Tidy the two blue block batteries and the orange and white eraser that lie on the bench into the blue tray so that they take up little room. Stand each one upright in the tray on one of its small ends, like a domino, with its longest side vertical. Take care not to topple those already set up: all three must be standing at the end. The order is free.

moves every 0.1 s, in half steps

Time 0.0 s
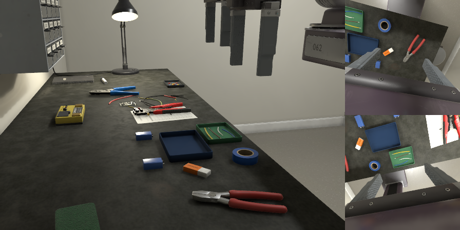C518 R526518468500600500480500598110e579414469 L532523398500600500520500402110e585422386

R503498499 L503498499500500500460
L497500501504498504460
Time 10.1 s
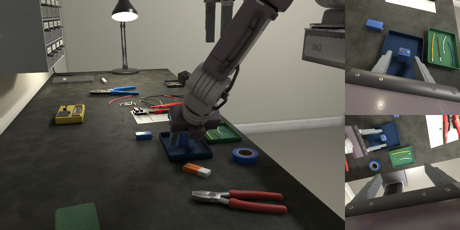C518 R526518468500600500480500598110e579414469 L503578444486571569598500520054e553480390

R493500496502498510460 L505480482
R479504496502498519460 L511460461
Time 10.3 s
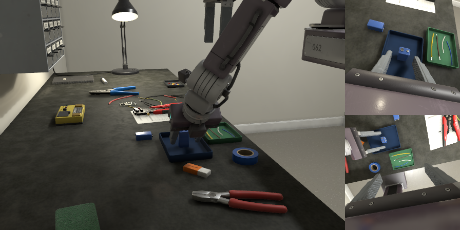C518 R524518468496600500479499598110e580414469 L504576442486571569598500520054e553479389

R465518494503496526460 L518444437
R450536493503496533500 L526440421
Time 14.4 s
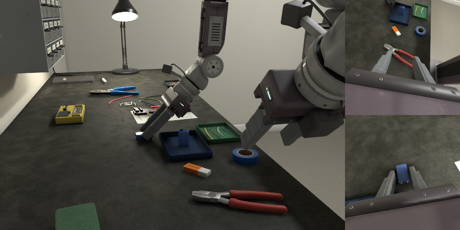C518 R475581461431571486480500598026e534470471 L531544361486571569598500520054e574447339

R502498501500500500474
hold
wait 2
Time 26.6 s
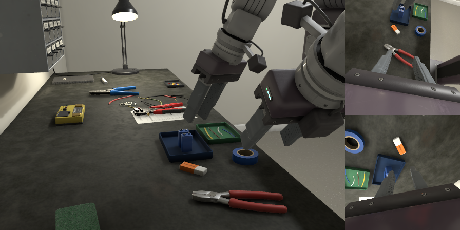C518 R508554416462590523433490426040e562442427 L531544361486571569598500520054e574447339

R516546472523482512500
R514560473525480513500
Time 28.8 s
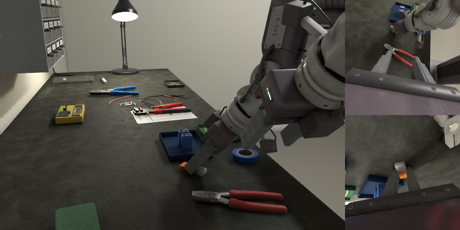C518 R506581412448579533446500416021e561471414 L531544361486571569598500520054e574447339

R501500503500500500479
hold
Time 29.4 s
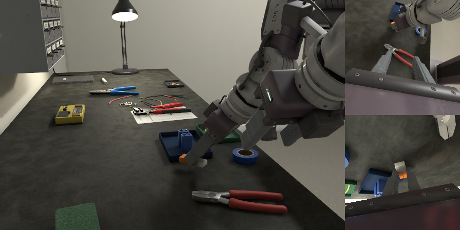C518 R506575412450581531445498416021e561466415 L531544361486571569598500520054e574447339

R499432515477512484500
R497438523472514479500
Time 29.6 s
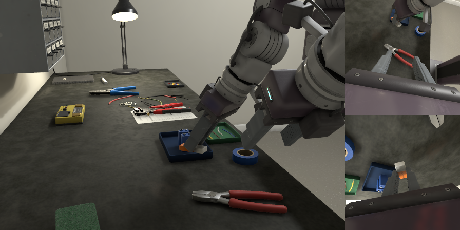C518 R506568414457587525441494419021e559456420 L531544361486571569598500520054e574447339

R498448526471514478500
R499458529472514479500
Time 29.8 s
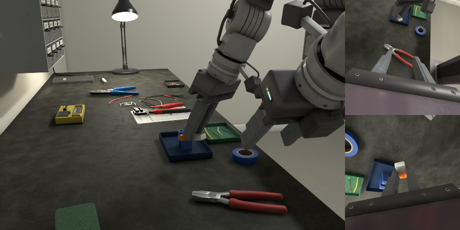C518 R506563417465592517437490423021e558448427 L531544361486571569598500520054e574447339

R499464529474514480500
R497470528475512483500
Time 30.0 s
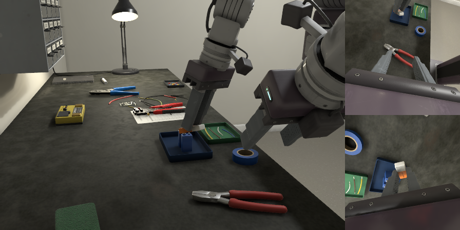C518 R506559419472596510432487428021e556443433 L531544361486571569598500520054e574447339

R496474525479510485500
R498480526480508486500
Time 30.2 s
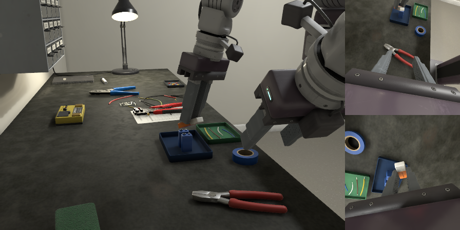C518 R505557422478597503429486431021e555440439 L531544361486571569598500520054e574447339

R498482526482508486500
R499484529482510486500
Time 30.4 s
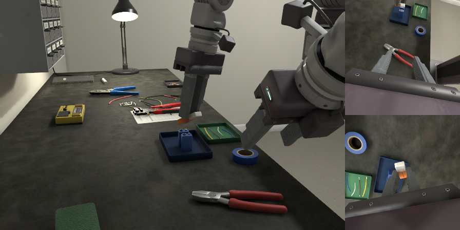C518 R505555425482598497426485435021e554439443 L531544361486571569598500520054e574447339

R499486529480510486500
R497488532477510484500
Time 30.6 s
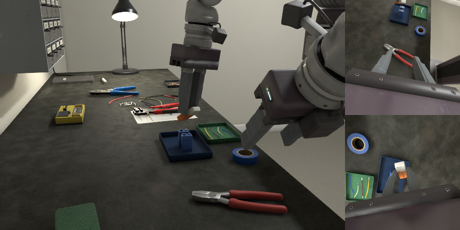C518 R504554428488599490423484439021e552438448 L531544361486571569598500520054e574447339

R497488537475512483500
R497490541471512481500
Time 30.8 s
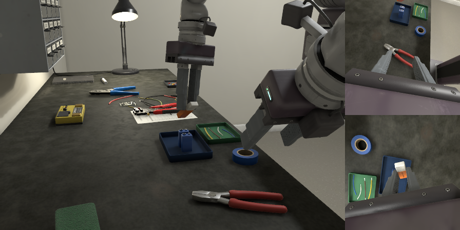C518 R504552432493598481419484444021e550438454 L531544361486571569598500520054e574447339

R496492543470512480500
R496496543470514480500
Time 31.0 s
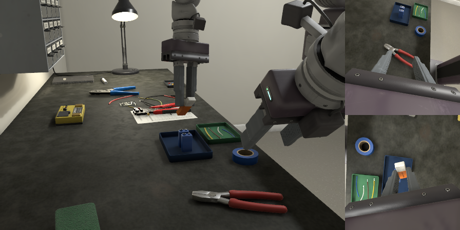C518 R503552437500596470415484450021e548439461 L531544361486571569598500520054e574447339

R496500543470514480500
R497504541470514480500
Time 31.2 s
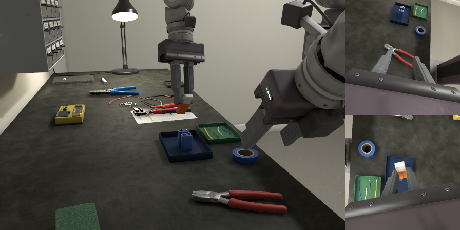C518 R502552441505591460411485456021e545443467 L531544361486571569598500520054e574447339

R495508540470514480500
R496514538470514480500
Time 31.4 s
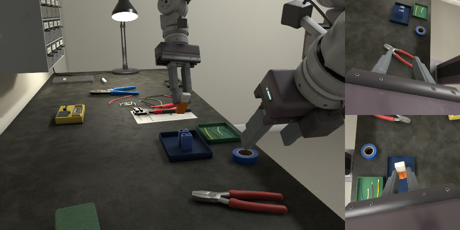C518 R502553445509586449408488463021e542448474 L531544361486571569598500520054e574447339

R498518535470514480500
R500522531470514480500
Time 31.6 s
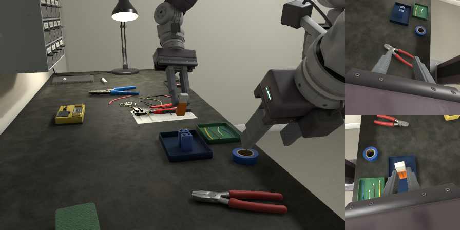C518 R502555448512580442406490467021e539456480 L531544361486571569598500520054e574447339

R499526529471514478500
R498534526472514479500
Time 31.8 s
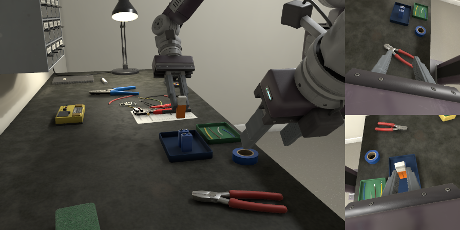C518 R501559452516570430404496474021e537465486 L531544361486571569598500520054e574447339

R499542524473514482500
R501546516483510489500
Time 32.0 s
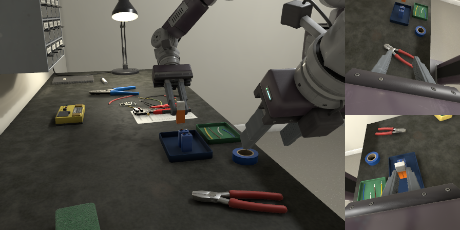C518 R501564454516562423402500479021e537478491 L531544361486571569598500520054e574447339

R503544508493504496500
R504526502
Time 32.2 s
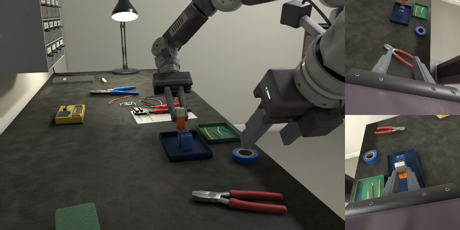C518 R501567455516561422402500479021e537485492 L531544361486571569598500520054e574447339

hold
hold
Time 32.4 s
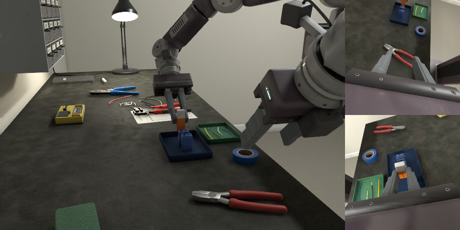C518 R501568455516561422402500480021e537486492 L531544361486571569598500520054e574447339

hold
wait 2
R500498500
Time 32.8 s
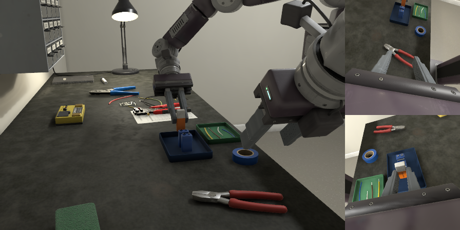C518 R501568455516561423402500480021e537486492 L531544361486571569598500520054e574447339

R501498498
hold
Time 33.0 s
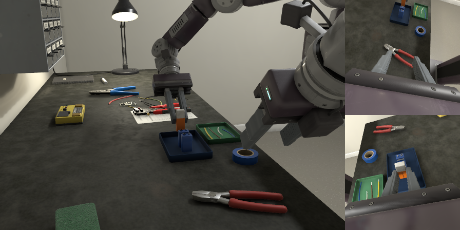C518 R501568455516561423402500480021e537486492 L531544361486571569598500520054e574447339

hold
hold
R503514495
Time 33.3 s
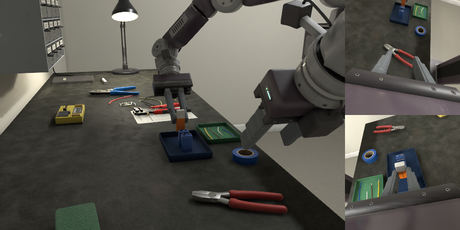C518 R501568455516561423402500480021e537486492 L531544361486571569598500520054e574447339

R505530489
R505534489500502500500
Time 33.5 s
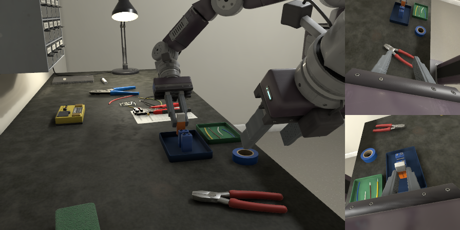C518 R501572453516561423402500479021e537489491 L531544361486571569598500520054e574447339

R503528490
R504518493
